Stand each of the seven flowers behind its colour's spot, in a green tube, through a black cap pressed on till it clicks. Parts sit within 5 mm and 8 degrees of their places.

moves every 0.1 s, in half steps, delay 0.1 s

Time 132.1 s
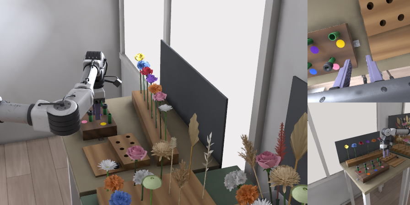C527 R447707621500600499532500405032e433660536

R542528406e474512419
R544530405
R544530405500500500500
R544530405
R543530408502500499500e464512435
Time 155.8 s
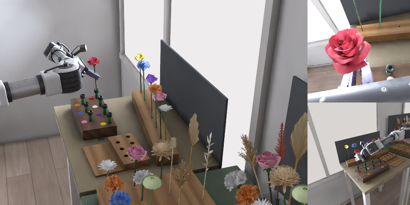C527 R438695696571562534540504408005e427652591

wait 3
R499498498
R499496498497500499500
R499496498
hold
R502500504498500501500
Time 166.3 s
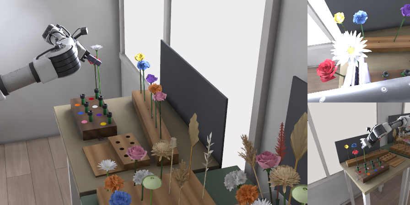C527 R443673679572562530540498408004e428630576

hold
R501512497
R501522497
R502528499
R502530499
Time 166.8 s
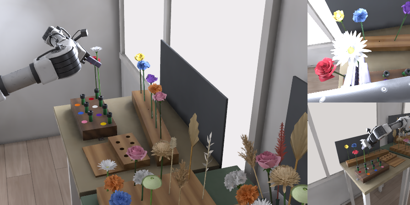C527 R443675679572563530540498408004e428631575

R502542499e503516505
R502556499e504522507
R502564499e506528506
R500566500e505530509
R502554499e504526507
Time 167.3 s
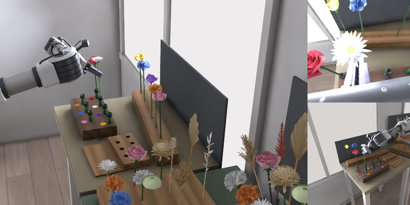C527 R444687679572562530540498408004e429637576

R502540499
R500522500
hold
hold
hold
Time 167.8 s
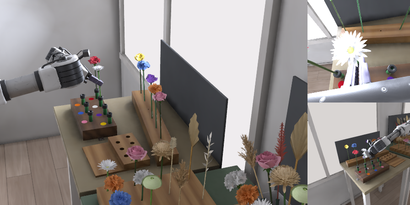C527 R444695679572562530540498408004e430641577

R500502500498500501520
hold
hold
hold
hold
hold
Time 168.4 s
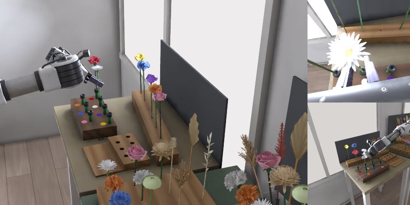C527 R444696679572563530540498408024e430641578

hold
hold
hold
hold
hold
R481498490
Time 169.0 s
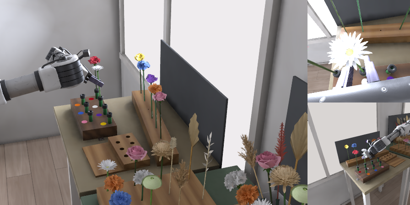C527 R444695679572563530540498408024e430641577

R465498478502502499500
R474500462
R501502447501504502492e508490457
R534504433501504502500e512492434
R557504425500506500500e511492421
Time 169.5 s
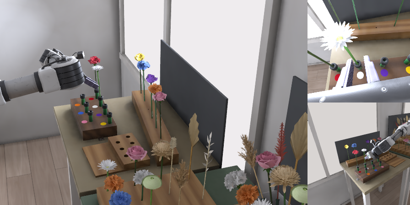C527 R440695672572562530539498408024e431640573

R572504424500506500500e507494418
R581500428500508500500e505496417
R585496430499508498500e501498424
R586496432499508498500e497496429
R587498434500508500500e495496432
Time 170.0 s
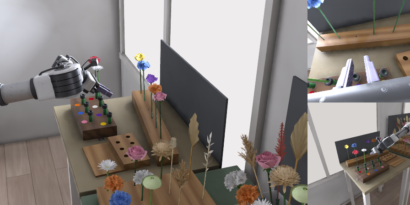C527 R458696653574562525534498406020e433639552

R589498437500508500500e494500439
R589496437500508500500e492500445
R590498439500508500500e492500452
R589498442500508500500e492502456
R584500449501506497500e494504469
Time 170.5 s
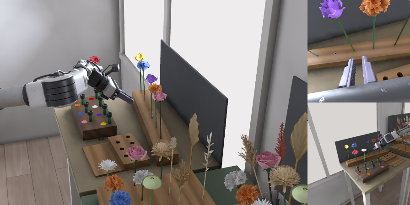C527 R481695636576562520527498404016e431639537

R569504469501504497500
R551506485
R526506497
R509502500
hold
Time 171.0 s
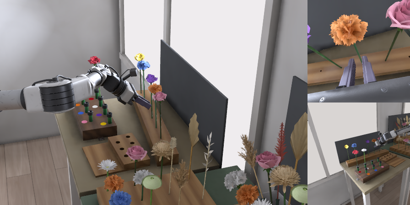C527 R497696629577561518524498403016e431641533

hold
R516504505
R533506509
R541506512e506506524
R534502508
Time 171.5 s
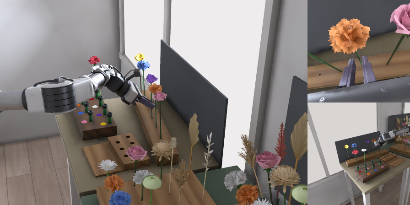C527 R501696630577561518524498403016e432642534

R521498505500500500500
hold
hold
R500500500500500500490
hold
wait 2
